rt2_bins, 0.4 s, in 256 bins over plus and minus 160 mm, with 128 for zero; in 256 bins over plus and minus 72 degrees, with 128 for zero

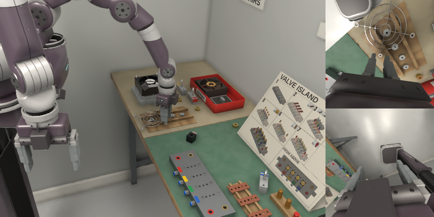R 218 -344 299, 0 0 -100, -100 -6 0, 94. L 486 203 53, 0 0 -100, 42 91 0, 24. Base. Camera 452 -876 799, 2 84 -55, 100 0 2

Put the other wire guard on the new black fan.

0 128 128 128 128 128 128 0 128 129 119 128 128 129 190 128 128 128
